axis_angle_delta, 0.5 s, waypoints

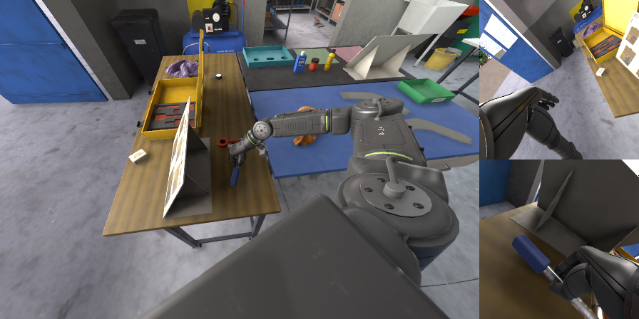R 450 -235 853, -8 4 -100, 51 86 -1, 8, tips 13 30 105, 18 51 106, 3 50 105, -11 47 103, -23 46 92. L 378 412 1222, 0 0 -100, -100 0 0, 81, tips 13 10 103, 18 -89 104, 3 -89 105, -11 -90 102, -24 -88 86. Base. Head -31 54. Camera 116 -39 1413, 50 -31 -81, -52 -85 0

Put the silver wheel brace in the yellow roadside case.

right position: -0.4 1.3 11.1; rotation: -0.16 -0.40 0.90 4.3; gripper: 0.0; thumb: -0.1 1.3 -0.4; index: 0.0 -1.1 -0.4; middle: 0.0 -0.3 -0.1; ring: 0.1 -0.4 -0.2; little: 0.0 0.1 0.0
left position: -0.1 0.0 0.0; rotation: -0.98 -0.18 0.00 0.1
base: 0.0 0.0 0.0
